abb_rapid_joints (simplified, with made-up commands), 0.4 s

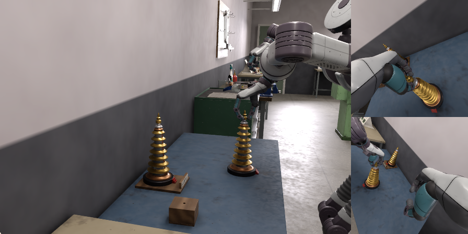R joints 149 74 -104 138 92 -64 35, 506 -194 470, 2 2 -100, 83 55 3, 13, tips 24 35 133, 26 81 136, 9 54 93. L joints 130 50 -114 142 52 -89 113, 541 147 282, 3 1 -100, -95 -30 -3, 17, tips 22 -40 154, 33 -80 155, 9 -76 155. Torso joints 484. Base. Camera 464 1707 603, 26 -94 -21, -96 -26 1
T_ROB_R: MoveAbsJ [149.4,73.6,-104.3,138.2,91.6,-63.6,35.0], v10, fine, tool0;
T_ROB_R: g_MoveTo 12.5;
T_ROB_R: Set_thumb [23.8,34.9,133.1];
T_ROB_R: Set_index [25.9,81.2,135.6];
T_ROB_R: Set_middle [8.6,54.4,92.8];
T_ROB_L: MoveAbsJ [130.4,49.6,-114.3,141.9,52.5,-88.6,112.9], v10, fine, tool0;
T_ROB_L: g_MoveTo 17.3;
T_ROB_L: Set_thumb [21.5,-40.2,153.6];
T_ROB_L: Set_index [33.3,-80.1,154.7];
T_ROB_L: Set_middle [9.3,-75.7,155.0];
Set_torso [484.1];
Set_base [0.0,0.0,0.0];

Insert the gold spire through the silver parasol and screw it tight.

T_ROB_R: MoveAbsJ [149.5,73.7,-104.3,138.2,91.6,-63.6,35.0], v10, fine, tool0;
T_ROB_R: g_MoveTo 13.0;
T_ROB_R: Set_thumb [23.8,34.8,133.1];
T_ROB_R: Set_index [25.9,81.2,135.5];
T_ROB_R: Set_middle [8.6,54.4,93.0];
T_ROB_L: MoveAbsJ [130.4,49.6,-114.3,141.9,52.4,-88.5,112.7], v10, fine, tool0;
T_ROB_L: g_MoveTo 0.0;
T_ROB_L: Set_thumb [22.6,-54.0,149.4];
T_ROB_L: Set_index [32.4,-72.7,152.7];
T_ROB_L: Set_middle [8.3,-67.2,151.9];
Set_base [0.0,-0.1,0.0];
